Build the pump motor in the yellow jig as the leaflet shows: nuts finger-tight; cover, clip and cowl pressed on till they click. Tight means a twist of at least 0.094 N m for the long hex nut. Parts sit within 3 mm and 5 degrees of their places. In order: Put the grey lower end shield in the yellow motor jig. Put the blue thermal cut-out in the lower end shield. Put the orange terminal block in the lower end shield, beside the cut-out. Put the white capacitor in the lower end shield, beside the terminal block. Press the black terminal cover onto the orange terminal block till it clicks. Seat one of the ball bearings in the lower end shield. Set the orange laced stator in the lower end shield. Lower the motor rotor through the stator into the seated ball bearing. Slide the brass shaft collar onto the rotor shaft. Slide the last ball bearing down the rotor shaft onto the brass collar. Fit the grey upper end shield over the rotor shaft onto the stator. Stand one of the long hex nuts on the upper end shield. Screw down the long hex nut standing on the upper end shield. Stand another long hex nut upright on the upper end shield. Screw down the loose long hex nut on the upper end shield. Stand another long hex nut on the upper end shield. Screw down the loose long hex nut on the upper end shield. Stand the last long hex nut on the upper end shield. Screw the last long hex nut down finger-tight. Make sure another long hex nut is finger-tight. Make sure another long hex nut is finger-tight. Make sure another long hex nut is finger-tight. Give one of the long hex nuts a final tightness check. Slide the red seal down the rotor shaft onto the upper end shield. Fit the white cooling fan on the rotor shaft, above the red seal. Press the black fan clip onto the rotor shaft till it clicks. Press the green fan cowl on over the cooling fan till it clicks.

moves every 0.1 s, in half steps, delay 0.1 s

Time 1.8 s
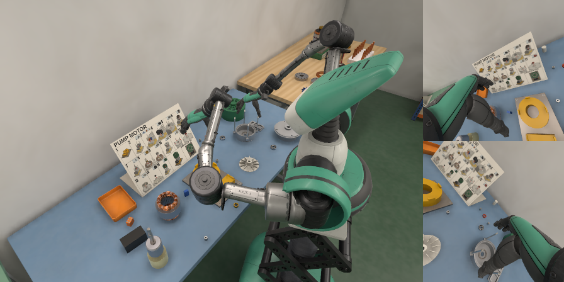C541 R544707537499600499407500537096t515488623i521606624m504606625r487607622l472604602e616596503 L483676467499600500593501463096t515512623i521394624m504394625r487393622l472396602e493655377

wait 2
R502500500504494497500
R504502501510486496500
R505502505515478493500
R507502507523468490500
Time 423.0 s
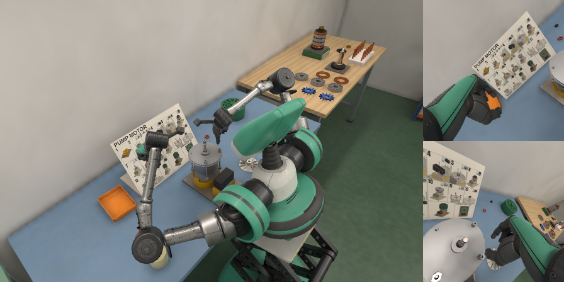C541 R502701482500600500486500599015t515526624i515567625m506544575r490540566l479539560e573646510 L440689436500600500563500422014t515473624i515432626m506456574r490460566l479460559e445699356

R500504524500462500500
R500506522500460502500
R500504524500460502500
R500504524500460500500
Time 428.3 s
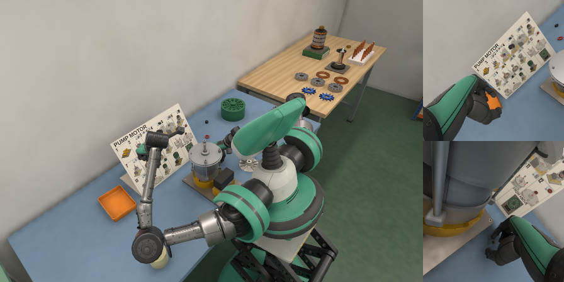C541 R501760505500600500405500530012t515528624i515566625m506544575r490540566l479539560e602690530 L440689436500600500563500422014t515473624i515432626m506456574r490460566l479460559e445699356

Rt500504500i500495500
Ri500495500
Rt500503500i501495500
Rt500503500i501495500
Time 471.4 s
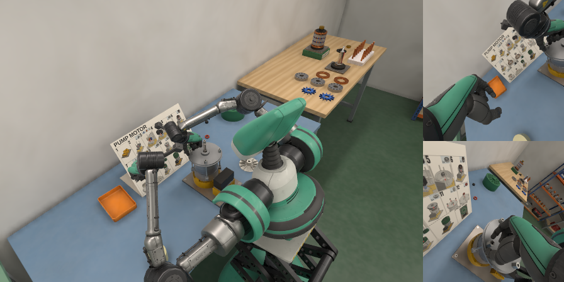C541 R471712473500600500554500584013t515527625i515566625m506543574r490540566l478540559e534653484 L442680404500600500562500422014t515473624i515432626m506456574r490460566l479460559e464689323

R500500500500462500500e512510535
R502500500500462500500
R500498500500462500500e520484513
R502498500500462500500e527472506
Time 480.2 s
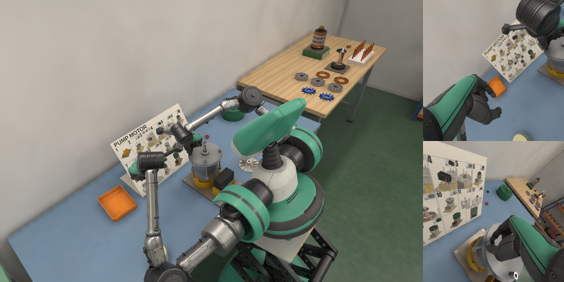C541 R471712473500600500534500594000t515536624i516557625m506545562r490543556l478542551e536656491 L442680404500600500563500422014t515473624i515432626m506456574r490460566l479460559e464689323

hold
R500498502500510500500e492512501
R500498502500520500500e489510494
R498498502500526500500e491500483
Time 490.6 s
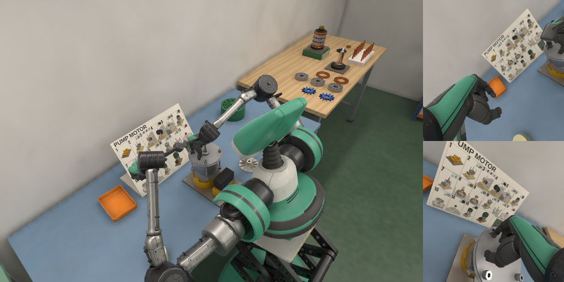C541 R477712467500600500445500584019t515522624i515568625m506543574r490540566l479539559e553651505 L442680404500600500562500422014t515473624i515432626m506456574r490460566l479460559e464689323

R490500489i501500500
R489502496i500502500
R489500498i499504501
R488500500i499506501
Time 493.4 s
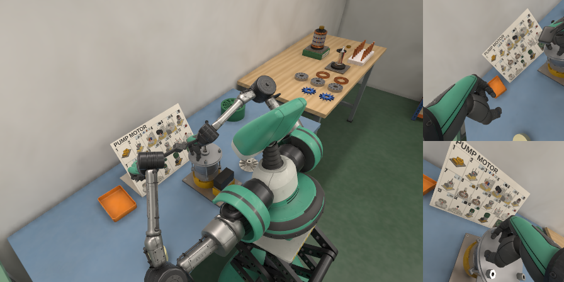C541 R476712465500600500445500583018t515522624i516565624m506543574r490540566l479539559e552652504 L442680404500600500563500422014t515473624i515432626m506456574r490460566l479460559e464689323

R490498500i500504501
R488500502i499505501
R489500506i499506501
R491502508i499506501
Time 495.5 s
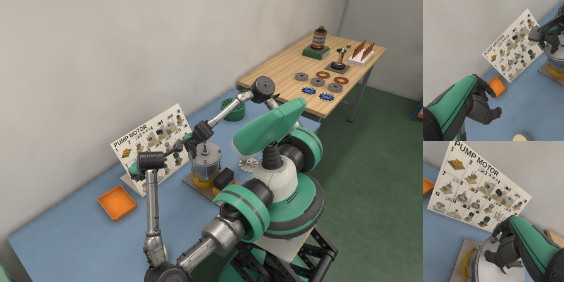C541 R471712470500600499444500583022t515522624i514573625m506543574r490540566l479539559e551652504 L442680404500600500562500422014t515473624i515432626m506456574r490460566l479460559e464689323

hold
hold
hold
hold
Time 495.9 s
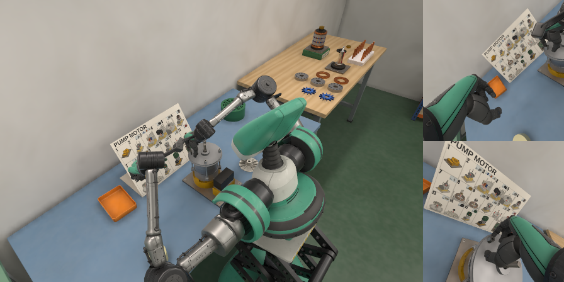C541 R473712471500600499444500583021t515522624i515572625m506543574r490540566l479539559e553653506 L442680404500600500563500422014t515473624i515432626m506456574r490460566l479460559e464689323

Ri500499500
R498500502500506500500t500504500i500495500
R496500503500512500500
R496500503500514500500t500504500i500495500
R496500503500516500500t500499500i500498500
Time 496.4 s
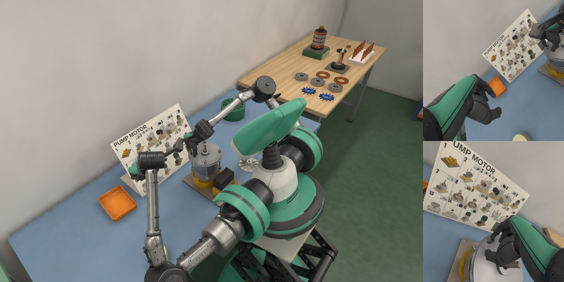C541 R472712472500600499448500585016t515524624i515568626m506543574r490540566l479539559e552653505 L442680404500600500563500422014t515473624i515432626m506456574r490460566l479460559e464689323

R497498505500516500500t500507499i501492498m500500499r500500499l500500499
R497498505502516500500t500501500i500499500m500500501r501500500l500500501
R496500503502514500500t500503499i500496499m500500501r500500499l501500500
R496500501500512500500t500509498i501491498m500500498r500500498l500501498
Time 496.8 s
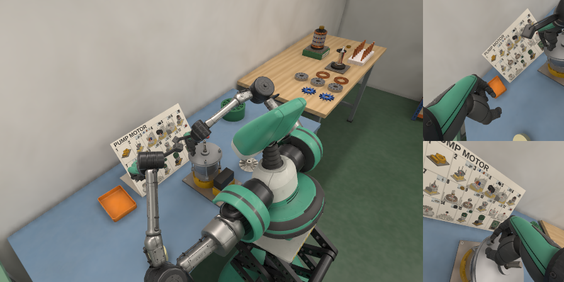C541 R471712473500600500457500590009t516529624i516563625m507543573r490540566l479539559e550652503 L442680404500600500563500422014t515473624i515432626m506456574r490460566l479460559e464689323

R498500500500508500500t500500501i500502500m499500500r499500500l500501500
Ri499505501m500500501r500500501l500500501
Ri499507501
Ri499503501
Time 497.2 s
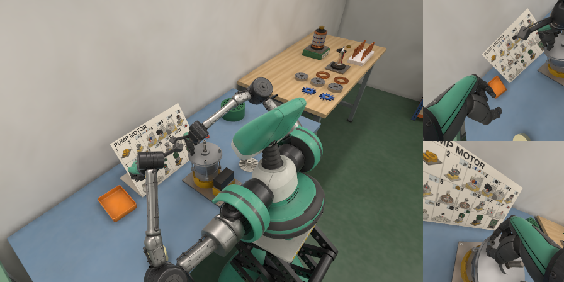C541 R471712473500600500463500593008t515530624i516563625m506543574r490540565l479539559e548652502 L442680404500600500562500422014t515473624i515432626m506456574r490460566l479460559e464689323

hold
hold
R500500502500502498500t500507500i501494500
R503500504
R502500502i501493500
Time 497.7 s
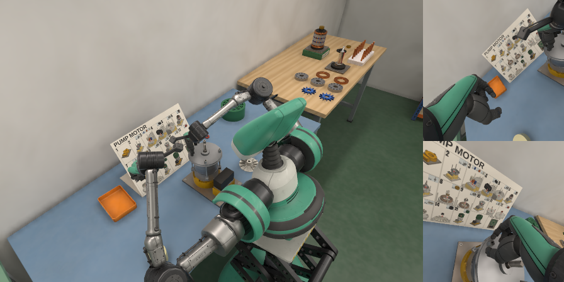C541 R471712473500600500464500593007t515531625i515564626m507543575r490540566l479539560e548652501 L442680404500600500563500422014t515473624i515432626m506456574r490460566l479460559e464689323

Rt500502500i501494500
Rt499501499i500494500
Rt500509497i501492497m500500499
Rt502526490i504477489m500500497r500500498l500500498
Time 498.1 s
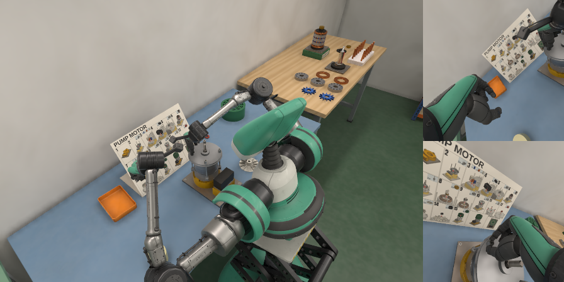C541 R471712473501600500464500593003t515533625i516558626m507543575r490540566l479539560e548652502 L442680404500600500563500422014t515473624i515432626m506456574r490460566l479460559e464689323

Rt505540479i508465478r500500497l501500497
Rt506543475i509461474m500500497
Ri509462475m500500497r500500497l501501497
Rt506542476m500500497r500500497
Rm500500497l500500498
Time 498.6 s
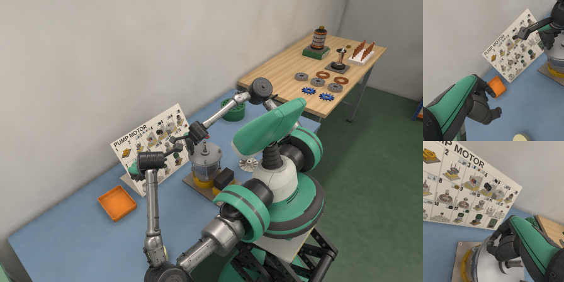C541 R471712473501600500464500593000t515536624i516557625m507544571r490540563l479539557e548652502 L442680404500600500563500422014t515473624i515432626m506456574r490460566l479460559e464689323

Ri509461475m500500497r500500497l500500498
hold
Rm500500497r500501497l500501498
hold
R500498502500502500500m500500497l500501498
R500498502500512500500r499501498
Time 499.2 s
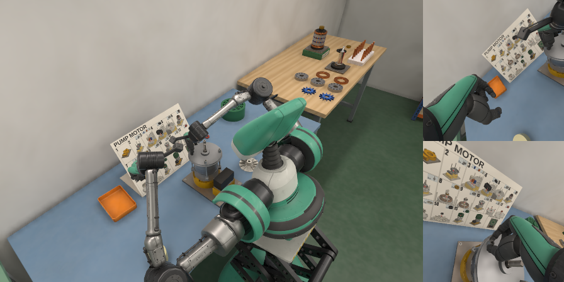C541 R471712473501600500464500593000t515536624i516557625m507544566r490541558l479540553e548652501 L442680404500600500563500422014t515473624i515432626m506456574r490460566l479460559e464689323

R500498500500520500500
R500498500500526500500m500501498l500501499
R500498502500526500500t508541476r500502499
R502498502500526500500
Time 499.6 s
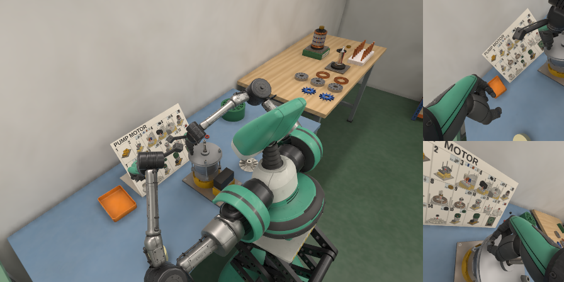C541 R471712473500600500475500597000t513536624i516557625m507544564r490542556l478541551e546652499 L442680404500600500563500422014t515473624i515432626m506456574r490460566l479460559e464689323

R502498502500526500500
hold
R502498502500506500500
hold
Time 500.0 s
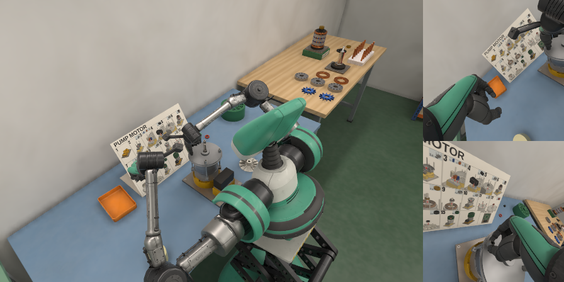C541 R471712473500600500491500600000t512536624i516557625m507545562r490543556l478542551e543653497 L442680404500600500563500422014t515473624i515432626m506456574r490460566l479460559e464689323

hold
R502498502500508500500
R502498502500514500500t511542476
R502498502500518500500
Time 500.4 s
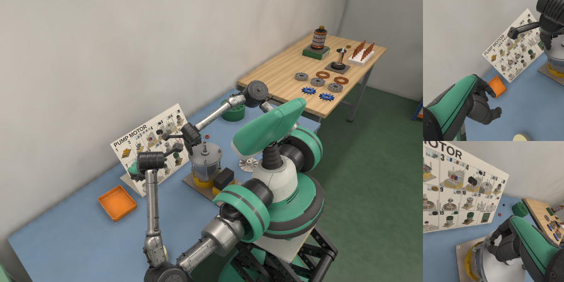C541 R471712473500600500495500600000t512536624i516557625m507545562r490543556l478542551e543653496 L442680404500600500563500422014t515473624i515432626m506456574r490460566l479460559e464689323

R502498502500518500500
R502498502500512500500
hold
hold
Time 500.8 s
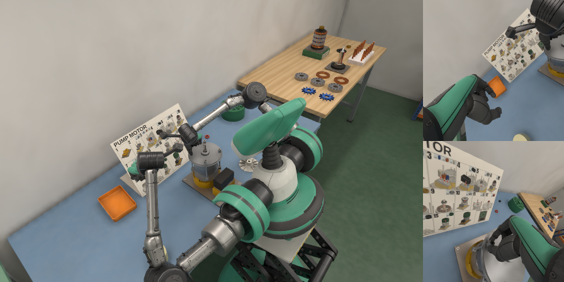C541 R471712473500600500504500600000t512536624i516556625m507545562r490543556l478542551e541653495 L442680404500600500563500422014t515473624i515432626m506456574r490460566l479460559e464689323

R502498502500510500500t512542476i508462476
R502498502500520500500e491496483
R502498502500524500500e492488475
R500498502500522500500e496484472
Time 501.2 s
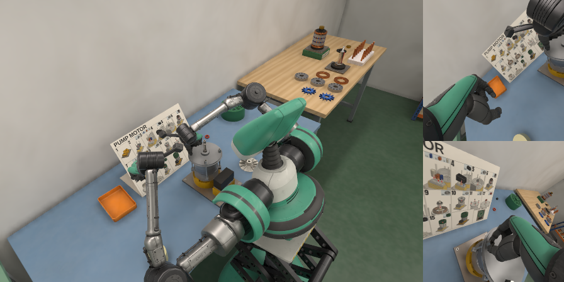C541 R471712473500600500513500599000t513536624i517557625m507545562r490543556l478542551e540653493 L442680404500600500562500422014t515473624i515432626m506456574r490460566l479460559e464689323

R500496502500516500500t512542475
hold
hold
hold
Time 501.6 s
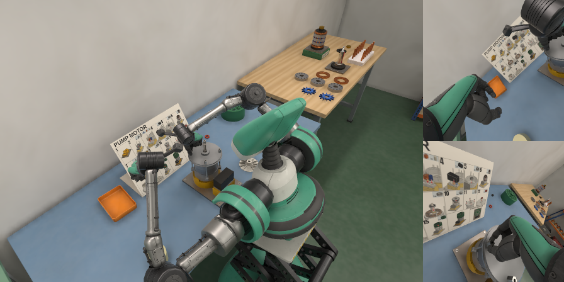C541 R471712473500600500522500598000t513536624i517556625m507545562r490543556l478542551e539651489 L442680404500600500563500422014t515473624i515432626m506456574r490460566l479460559e464689323

R500498502500508500500e495510505
R500498502500518500500e485522507
R500498502500524500500t513542475e481528505
R500498502500522500500e483528507
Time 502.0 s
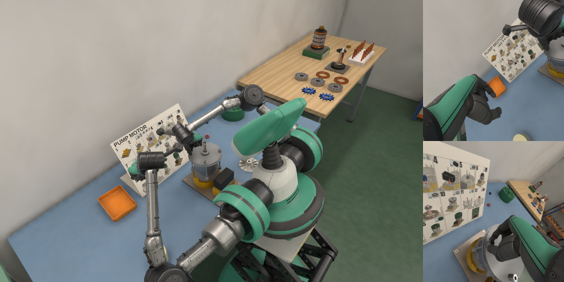C541 R471712473500600500529500596000t513536624i517557625m507545562r490543556l478542551e538653490 L442680404500600500563500422014t515473624i515432626m506456574r490460566l479460559e464689323

R500498502500514500500
hold
hold
hold
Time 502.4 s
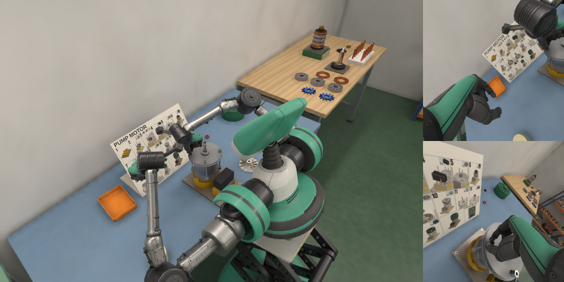C541 R471712473500600500537500593000t514536624i517557625m507545562r490543556l478542551e535657491 L442680404500600500563500422014t515473624i515432626m506456574r490460566l479460559e464689323

hold
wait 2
R500498502498510500500
R500498502498518500500t514542475i509462476
R500498502500522500500
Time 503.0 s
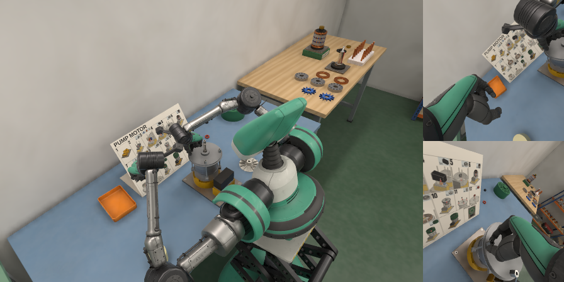C541 R471712473500600500539500592000t514536624i517557625m507545562r490543556l478542551e535657490 L442680404500600500563500422014t515473624i515432626m506456574r490460566l479460559e464689323

R500496502500522500500e495494483
R500496502500522500500
R498498502500522502500e497490480
hold
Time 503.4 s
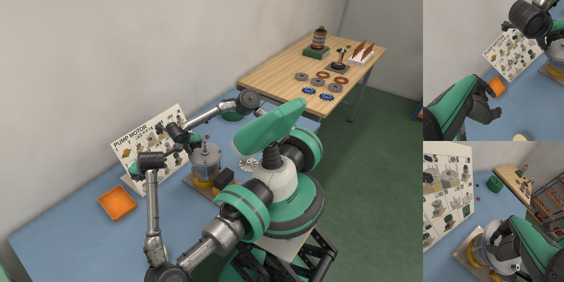C541 R471712473500600499553500585000t516536624i516557625m507545562r490543556l478542551e534657488 L442681404500600500562500422014t515473624i515432626m506456574r490460566l479460559e464689323

R499496504500506500500
hold
hold
hold
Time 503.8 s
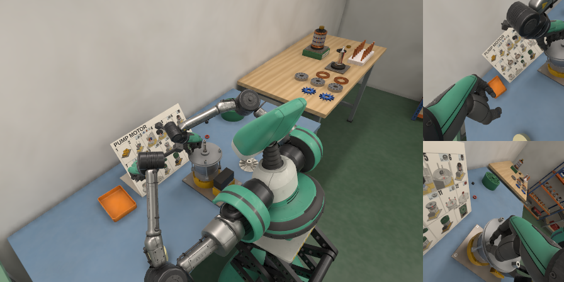C541 R471712473500600499558500582000t516536624i516557625m507545562r490543556l478542551e533656486 L442680404500600500563500422014t515473624i515432626m506456574r490460566l479460559e464689323

hold
hold
R499498504500512502500e499496492
R499498504500522502500e497492482
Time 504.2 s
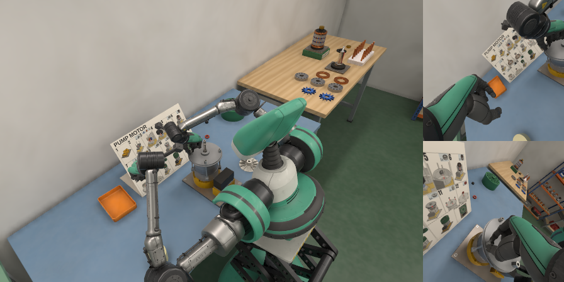C541 R471712473501600499558500582000t516536624i516557625m507545562r490543556l478542551e533656486 L442680404500600500563500422014t515473624i515432626m506456574r490460566l479460559e464689323

R498496502500526500500
R499496504500526500500e495494479
R499498504500528500500e494494477
R499496504500526502500e496492478
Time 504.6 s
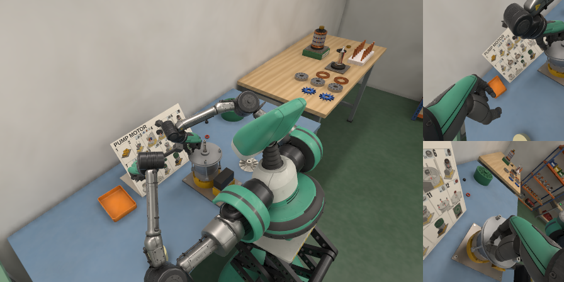C541 R471712473500600499570500571000t516536624i516557625m507545562r490543556l478542551e532655482 L442680404500600500563500422014t515473624i515432626m506456574r490460566l479460559e464689323

R499496504500516502500
hold
R501496504500502500500
hold
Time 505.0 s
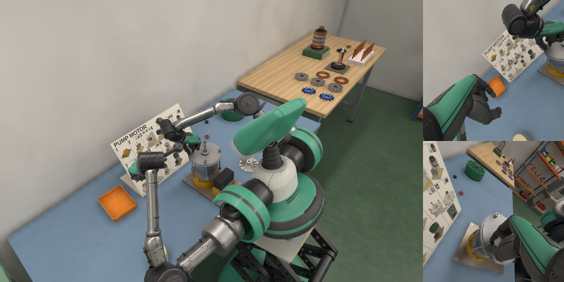C541 R471712473500600499578501563000t515536624i516557625m507545562r490543556l478542551e532655480 L442680404500600500563500422014t515473624i515432626m506456574r490460566l479460559e464689323

hold
R499496504500510500500e498498490
R499496504500520500500e495498483
R499496504500524500500e495498481
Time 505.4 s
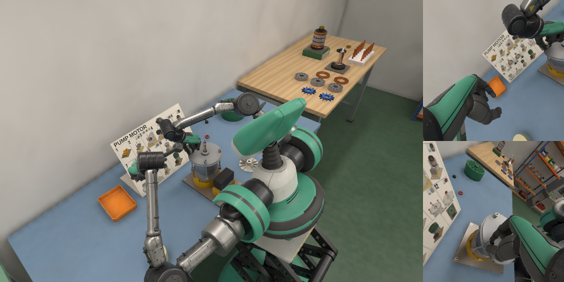C541 R471712473500600499579500561000t515536624i516557625m507545562r490543556l478542551e531654479 L442680404500600500563500422014t515473624i515432626m506456574r490460566l479460559e464689323

R501496504500524502500e495496483
R501496504500524502500e495496481
R500496502500522500500
R500496502500514500500e496500488
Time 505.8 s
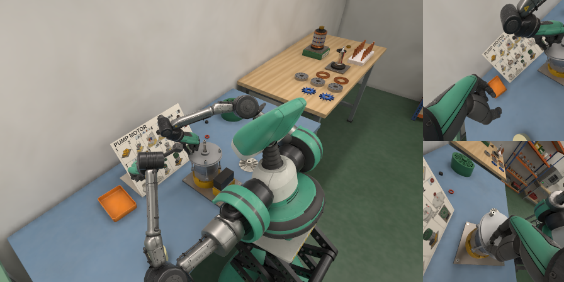C541 R471712473500600499588500548000t514536624i516557625m507545562r490543556l478542551e531654475 L442681404500600500562500422014t515473624i515432626m506456574r490460566l479460559e464689323

hold
hold
R500496502500502500500
hold
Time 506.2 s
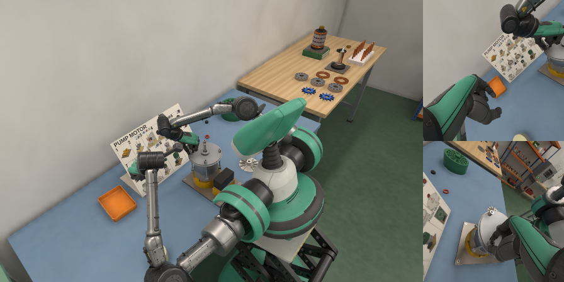C541 R471712473500600500590500543000t513536624i516557625m507545562r490543556l478542551e530654474 L442680404500600500563500422014t515473624i515432626m506456574r490460566l479460559e464689323

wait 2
Rt513533484i506470484
Rt505512496i502489496
Rt500499500i500501500
Rt500499500i499501500
Rt500499500i499502500
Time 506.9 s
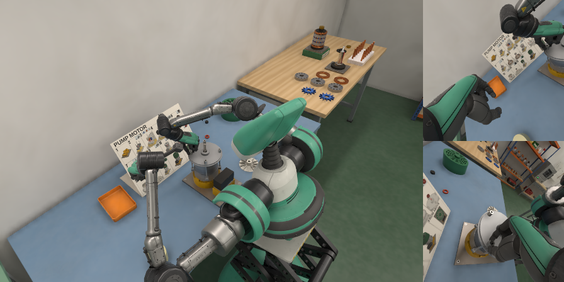C541 R471712473500600500591500542002t512534624i516558625m507545562r490543556l478542551e530654474 L442680404500600500563500422014t515473624i515432626m506456574r490460566l479460559e464689323

Rt501499500i499502500
Rt502495499i500505499m500500502r500499501l500499501
Rt503492500i499508500r500499502l500500503
Rt503494500i500506500m500499507r500498506l500499504
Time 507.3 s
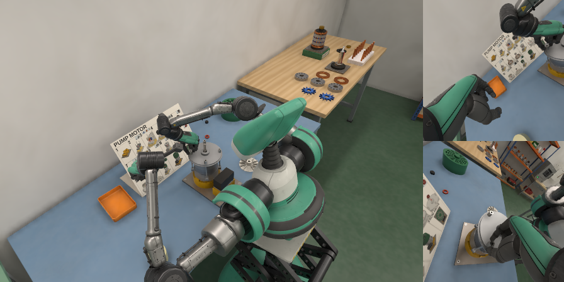C541 R471712473500600500591500542006t512532624i516561625m507545563r490543556l478542551e530654474 L442680404500600500563500422014t515473624i515432626m506456574r490460566l479460559e464689323

Rt502497500m500499504r500499504l501497504
Rt501500500m499499507r500497504l501498505
Rm499500505r500499505l500500503
Rm499500505l500500503
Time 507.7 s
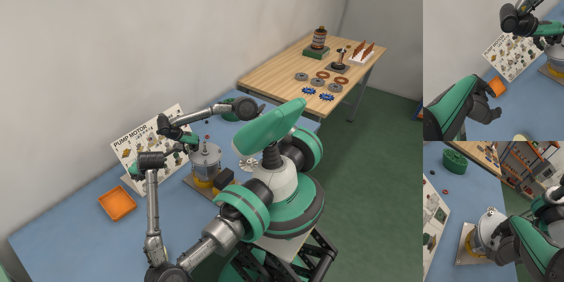C541 R471712473500600500591500542014t515526624i516567625m507544569r490541561l478539556e530654474 L442680404500600500563500422014t515473624i515432626m506456574r490460566l479460559e464689323

Rm500500502r500501503
Rm500500502
Ri499500500r500500501
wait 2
R502500500500494500500
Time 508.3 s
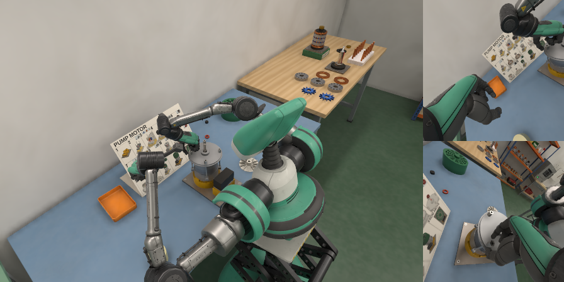C541 R471712473500600500591500542014t515526624i515567625m506543574r490540566l478539559e530654474 L442680404500600500563500422014t515473624i515432626m506456574r490460566l479460559e464689323

R502498500500486500500e505496507
R500498500500476500500e507498515
R500498500500470500500e507498519
R500498500500464500500e510496523
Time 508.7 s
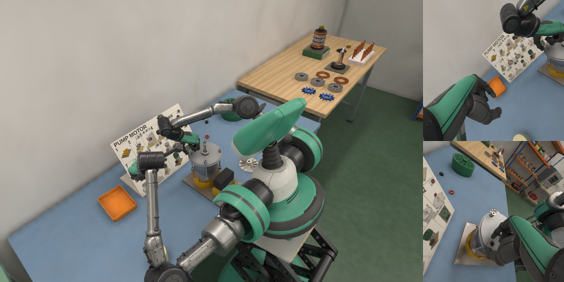C541 R471712473500600499585500553014t515526624i515567625m506543574r490540566l478539559e531654475 L442680404500600500562500422014t515473624i515432626m506456574r490460566l479460559e464689323

R502496500500462500500e512496524
R502496500500462500500e512498526
R500496500502462502500e511500529
R500490500502464502500e511500529
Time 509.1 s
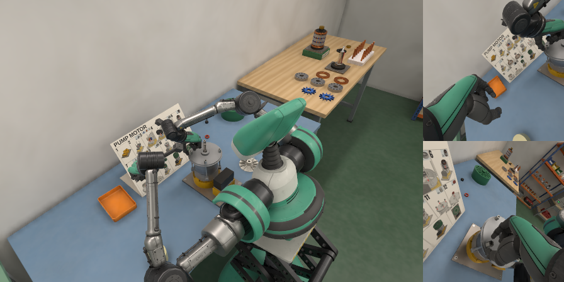C541 R471711473500600500568500573014t515526624i515567625m506543574r490540566l478539559e533653480 L442680404500600500562500422014t515473624i515432626m506456574r490460566l479460559e464689324

R502482498500468500500e510500525
R502458500500480500500e511488506
R504432501e519466483
R524418500e537446476
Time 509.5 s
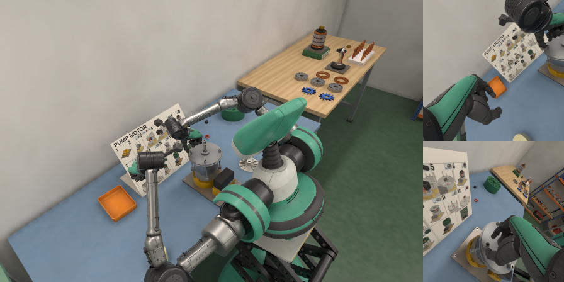C541 R471705473500600500553500585014t515526624i515567625m506543574r490540566l478539559e535652484 L442680404500600500563500422014t515473624i515432626m506456574r490460566l479460559e464689323

R551424500e555440489
R582448503e572444519
R602478506e582456541
R612502506e585466549
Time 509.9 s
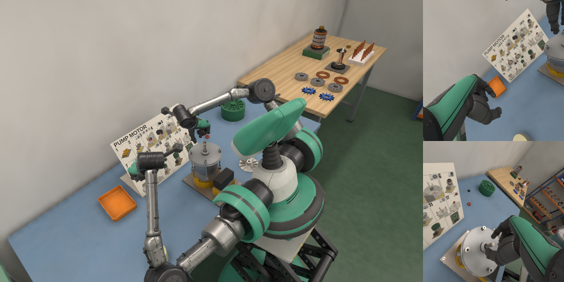C541 R483692474499600501553500585014t515526624i515567625m506543574r490540566l478539559e546641483 L442680404500600500562500422014t515473624i515432626m506456574r490460566l479460559e464689323

R608520505498500498500e580478546
R584544505
R555564503
R527562502
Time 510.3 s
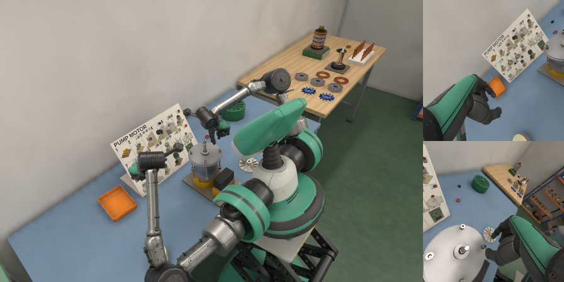C541 R502698475499600500553501585014t515526624i515567625m506543574r490540566l478539559e562636492 L442680404500600500562500422014t515473624i515432626m506456574r490460566l479460559e464689323

R510548500
R502524500
hold
R500500498
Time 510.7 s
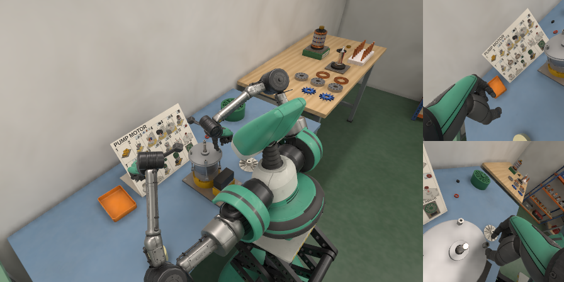C541 R505706475499600500553500585014t515526624i515567625m506543574r490540566l478539559e562638495 L442680404500600500563500422014t515473624i515432626m506456574r490460566l479460559e464689323

hold
R500500500
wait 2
R500506500500504500500t500501500i500498500
R500514500500508500500t501507498i501492498m500500499r500500499l501500499
R498518500500510500500t500502500i500497500m500501500r500501500l501500500
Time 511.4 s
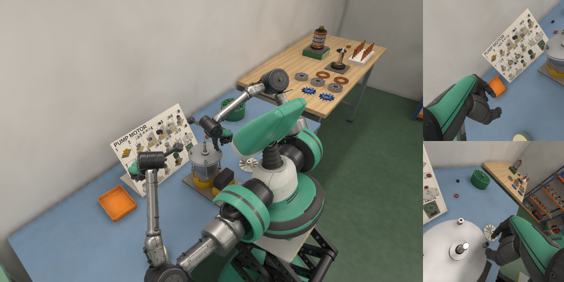C541 R505707475500600500554500584014t515526624i515567625m506543574r490540566l478539559e561638495 L442680404500600500563500422014t515473624i515432626m506456574r490460566l479460559e464689323

R498518500502512500500t500507499i501493498m500500498r500500498l501500499
R500518500502510498500t500498501i500501501m500500501r500500501l500500501e489500492
R500514498500508498500i500503501
R500508498t500496501i499505501
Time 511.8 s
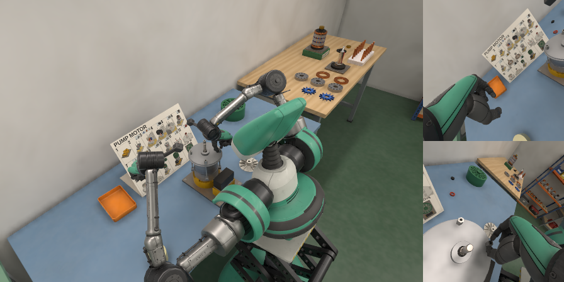C541 R504711475500600501560499580005t515532623i516561624m506543573r490540565l479539559e559639494 L442680404500600500563500422014t515473624i515432626m506456574r490460566l479460559e464689323

hold
hold
hold
hold
R500498502500490502500t500506500i500496500
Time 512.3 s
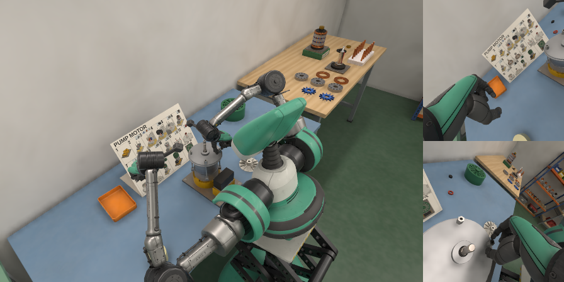C541 R504712475501600500562500579011t515528624i515565625m506543575r490540566l479539560e558639494 L442680404500600500563500422014t515473624i515432626m506456574r490460566l479460559e464689323

R500498502500482502500
R500498502500484502500i501496500
Rt500505500i501495500
R500500500t500502500
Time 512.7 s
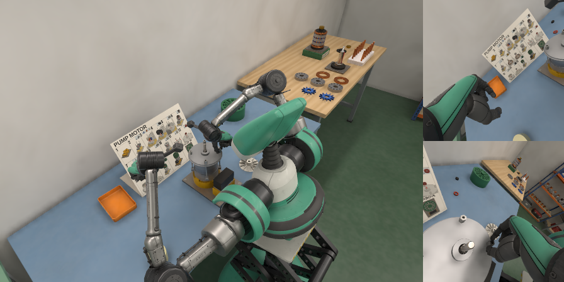C541 R504712475499600500554500584004t515533624i516562625m506543574r490540566l479539560e559639495 L442680404500600500563500422014t515473624i515432626m506456574r490460566l479460559e464689323

Rt500499500i500495500
Rt501508498i501493498r500500499
Rt503525490i504477490m500500497r500500497l500500498
Rt505539480i507465479
